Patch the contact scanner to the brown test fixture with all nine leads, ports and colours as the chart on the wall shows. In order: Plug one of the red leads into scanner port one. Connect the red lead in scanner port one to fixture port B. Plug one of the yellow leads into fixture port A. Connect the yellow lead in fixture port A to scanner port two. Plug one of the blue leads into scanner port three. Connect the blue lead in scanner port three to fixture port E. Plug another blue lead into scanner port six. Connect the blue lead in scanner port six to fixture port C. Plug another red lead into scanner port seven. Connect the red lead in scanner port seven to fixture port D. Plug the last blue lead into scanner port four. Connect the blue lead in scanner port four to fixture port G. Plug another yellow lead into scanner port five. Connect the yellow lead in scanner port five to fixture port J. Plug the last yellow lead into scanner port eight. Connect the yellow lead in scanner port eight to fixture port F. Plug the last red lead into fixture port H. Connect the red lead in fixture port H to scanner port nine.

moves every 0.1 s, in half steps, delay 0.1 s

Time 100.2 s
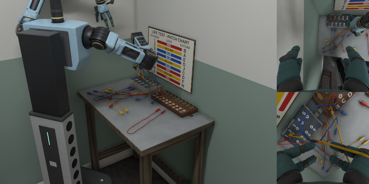C526 R498667682505600505482506402029t519477609i519522609m481523609r481477609e509623604 L444592696509596527559517421112t519566631i519434631m481434631r481566631e364532661

Ri500503501
hold
Ri500504500
Ri500504500m500501500
Ri500505500
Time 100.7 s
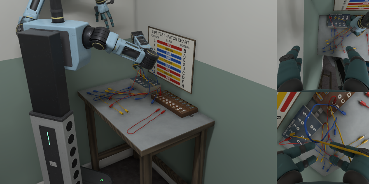C526 R498666682505600505482506402028t519477609i519521609m481523609r481477609e510623604 L444592696509596527559517421112t519566631i519434631m481434631r481566631e364532661

hold
hold
Ri500505500
hold
hold
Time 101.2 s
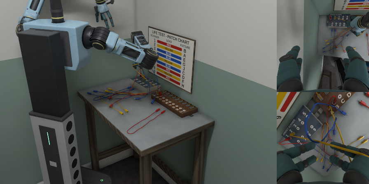C526 R498666682505600505482506402030t519477609i519523609m481523609r481477609e510623604 L444592696509596527559517421112t519566631i519434631m481434631r481566631e364532661

hold
R498498494504504498500
R498504494508508494500
R500512494515512489500
R502520494521518483500
R504528494531522476500
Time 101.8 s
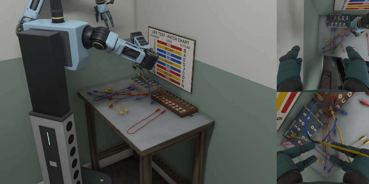C526 R498667682507599508479510403031t519477609i519524609m481523609r481477609e510623603 L444592696509596527559517421112t519566631i519434631m481434631r481566631e364532661

R506534494539526472500
R506538496545530470500i500501500
R506536498551530469500
R504528500557530469500i500500499m500499500
R504518500562528469500i500499500
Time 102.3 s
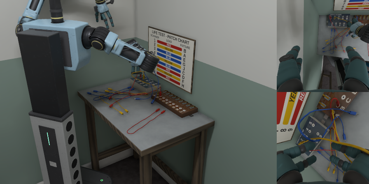C526 R500674682528591530467538414032t519477609i519525609m481524609r481477609e510624593 L444591696509596527559517421112t519566631i519434631m481434631r481566631e365532661

R502508500566526469500i500498500
R500496500571524470500
R498488498571522472500
R496482498569518476500
R494478498565514481500
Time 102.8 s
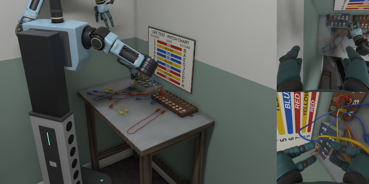C526 R502675683552563557465577447030t519477609i519523609m481523609r481477609e508627584 L444591696509596527559517421112t519566631i519434631m481434631r481566631e365532661

R494476496561512483500
R492478496555510487500
R492480496548508490500
R494486496536506490500
R496490498524506493500
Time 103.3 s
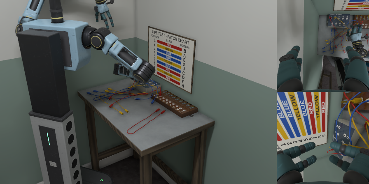C526 R502670683563530572471595486030t519477609i519523609m481523609r481477609e503632580 L444591696509596527559517421112t519566631i519434631m481434631r481566631e365532661

R498492498514504495500
hold
hold
hold
hold
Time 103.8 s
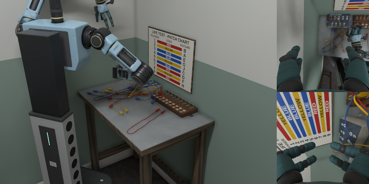C526 R501668683566521573473596497030t519477609i519523609m481523609r481477609e502634579 L444591696509596527559517421112t519566631i519434631m481434631r481566631e365532661

hold
hold
hold
R496500494510504509500
R495502486523510525500
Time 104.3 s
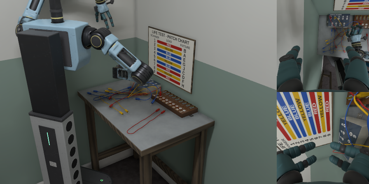C526 R501668682566520573473596497030t519477609i519523609m481523609r481477609e501634579 L444591696509596527559517421112t519566631i519434631m481434631r481566631e365532661

R493504476546522546500
R492506466565532565500
R492506462580538578500
R492506460588542586500
R492504462593546587500
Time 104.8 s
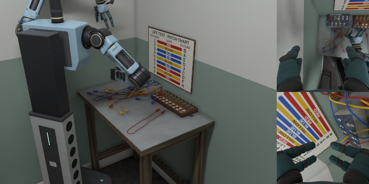C526 R501669677570520568443573537030t519477609i519523609m481523609r481477609e498637576 L444591696509596527559517421112t519566631i519434631m481434631r481566631e365532661

R494502466595548587500
R498500470595550587500
R501500472596552585500
R505498476594554583500
R507498478594558581500e439532489
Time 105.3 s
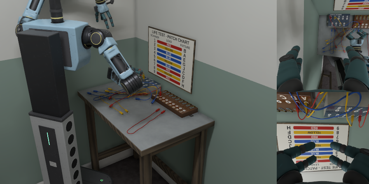C526 R501670671578525557443493582030t519477609i519523609m481523609r481477609e488644570 L444591696509596527559517421112t519566631i519434631m481434631r481566631e365532661

R513496479594560579500e438532493
R517498481592564577500e434532497
R523498481590566576500e428532502
R527500481588568576500e426532508
R531502480588572574500e425532514
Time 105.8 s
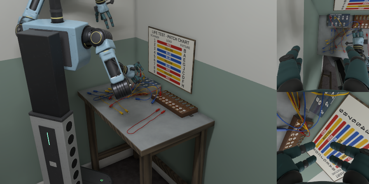C526 R504670667582539542502425566030t519477609i519523609m481523609r481477609e475650568 L444591696509596527559517421112t519566631i519434631m481434631r481566631e365532661

R535506480586574574500
R539510480582576572500
R541514478578576574500
R545524476574574574500
R547536476570572577500e440516547
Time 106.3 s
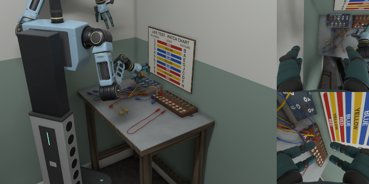C526 R512673663574560529563423499030t519477609i519523609m481523609r481477609e459656572 L444591696509596527559517421112t519566631i519434631m481434631r481566631e365532661

R551558475562568579500e459514552
R551578477552562583500e479512557
R545598484542550582500e497510556
R533604488532538576500
R520588493523526559500
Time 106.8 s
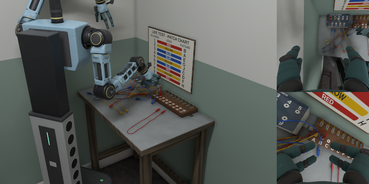C526 R522688659545584530580477445030t519477609i519523609m481523609r481477609e451659583 L444591696509596527559517421112t519566631i519434631m481434631r481566631e365532661

R508560496514516539500
R500532496507508522500
hold
hold
hold
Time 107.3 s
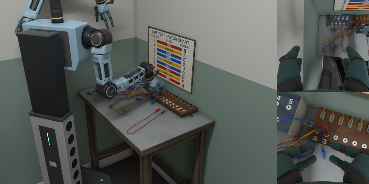C526 R524698658527590534577501437030t519477609i519523609m481523609r481477609e453660588 L444591696509596527559517421112t519566631i519434631m481434631r481566631e365532661

hold
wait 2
R500524498504496496500t500505500i500495500m500495500r500505500
R500548498508494494500
R502566498510494492500t500505500i500495500m500495500r500505500
R500564496508494492500t500505500i500495500m500495500r500505500
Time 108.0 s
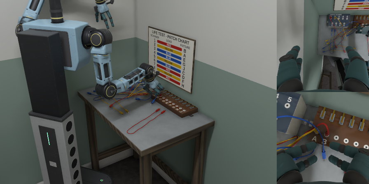C526 R524702658528589535578500438024t519480609i519520609m481520609r481480609e452660587 L444591696509596527559517421112t519566631i519434631m481434631r481566631e365532661

R500550496506496494500t500505500i500495500m500495500r500505500
R498534498t500505500i500495500m500495500r500505500
R496520498t500505500i500495500m500495500r500505500
Rt500505500i500495500m500495500r500505500
Rt500505500i500495500m500495500r500505500
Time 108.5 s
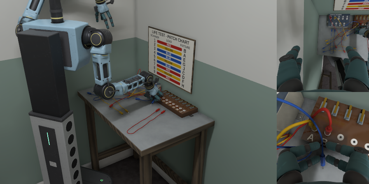C526 R524711658530587539580500440010t519488609i519513609m481513609r481487609e451660585 L444591696509596527559517421112t519566631i519434631m481434631r481566631e365532661

Rt500505500i500495500m500500499r500499500
Rt500505500i500495500m500501500r500499500
Rt500505500i500495500
Rt500505500i500495500
Rt500506499i500494499
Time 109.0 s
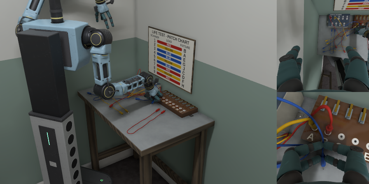C526 R524712658530587540580500440000t519494610i519508610m481512609r481488609e450660585 L444591696509596527559517421112t519566631i519434631m481434631r481566631e365532661

Rt500502498i500498498m500499500r500501500
Rt500505495i500493494m500495497r500505497
Rt500505495i500493494m500494497
R500498500
R498488500m500496498r500504498
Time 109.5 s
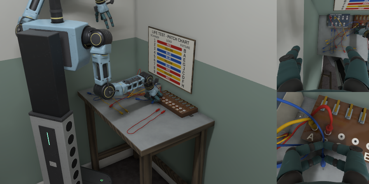C526 R524712658530587540580500440000t519495610i519508610m481510609r481490608e450660585 L444591696509596527559517421112t519566631i519434631m481434631r481566631e365532661

R498476500
R498462498
R498452498
R498460498
hold
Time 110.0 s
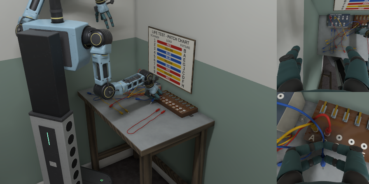C526 R524707658530587540580500440000t519495610i519508610m481510609r481490608e450660585 L444591696509596527559517421112t519566631i519434631m481434631r481566631e365532661

hold
hold
hold
R498488500504500498500
R496474502508498494500
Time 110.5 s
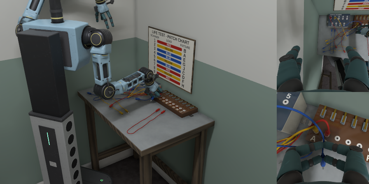C526 R524704658530587540580500440000t519495610i519508610m481510609r481490608e451660585 L444591696509596527559517421112t519566631i519434631m481434631r481566631e365532661

R493444510519494487500e487496475
R485414523533488480500
R476390543549480473500
R467382564562472469500
R460388584572468466500
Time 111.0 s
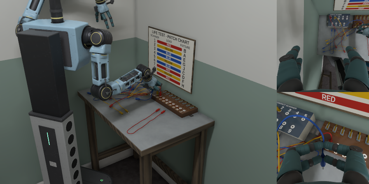C526 R522690663535574557584502446000t519495610i519508610m481510609r481490608e447659580 L444591696509596527559517421112t519566631i519434631m481434631r481566631e365532661

R457400598578468466500
R456416614580474464500
R458434626578484462500
R463456638570500462500i500493495m500496497
R471482646560518467500i500492495m500495497r500505497
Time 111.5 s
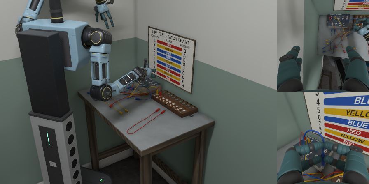C526 R514671686534525591593503465000t519495610i519508610m481509609r481490608e448658575 L444591696509596527559517421112t519566631i519434631m481434631r481566631e365532661

R482514649545532474500t500506496i500491494
R491542647529540482500t500506495m500494496r500506496
R498570620512540493500i500490493
R500588588496536502500t500507495m500493495r500507496
R499580550490526505500i500489492r500507495
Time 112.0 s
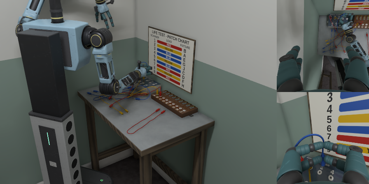C526 R513677714555497584584502445000t519495610i519507610m481509609r481490608e456660595 L444592696509596527559517421112t519566631i519434631m481434631r481566631e365532661

R495558524488518505500t500507494i500489491m500492494r500508494
R494532508t500508494i500488491
Rt500508493i500488490m500491493r500509493
Ri500487490m500490492r500510493
R498502500t500509493i500487489r500510492
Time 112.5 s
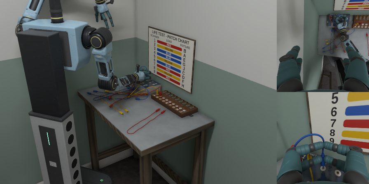C526 R513686718563502578578500437000t519495610i519507610m481509609r481491608e453658608 L444591696509596527559517421112t519566631i519434631m481434631r481566631e365532661

Rt500509492i500486488m500489491
Rm500488491r500511491
Rt500510491i500485487m500488490
R500498500r500512490
R504500502i500484486m500487489r500513489
R504502504t500511491m500486489
R502506502t500511490i500483485m500486488r500514488
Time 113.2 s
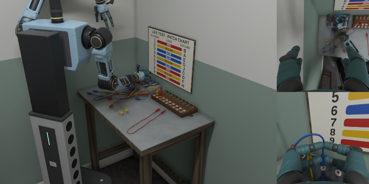C526 R513687718563503578578500437000t519495610i519507610m481509609r481491608e453658609 L444591696509596527559517421112t519566631i519434631m481434631r481566631e365532661

R500510500
R498512500t500512490i500482484m500485487r500515487
R498514500t500512489i500482483m500484486
R498514498r500516486
R498516498t500513488i500481482m500484485
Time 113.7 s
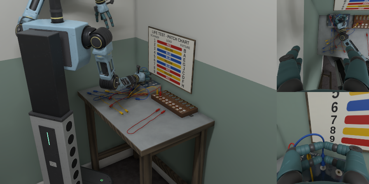C526 R514689719563503578578500437000t519496610i519507610m481509609r481491608e455657610 L444591696509596527559517421112t519566631i519434631m481434631r481566631e365532661

R498518498m500483485r500517485
R500518500
R498520498
R498522498
R498524498
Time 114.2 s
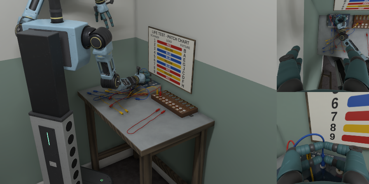C526 R514691719563502578578500437000t519496610i519507610m481509609r481491608e457657611 L443591696509596527559517421112t519566631i519434631m481434631r481566631e365532661

hold
hold
R500500500500500500500
hold
hold
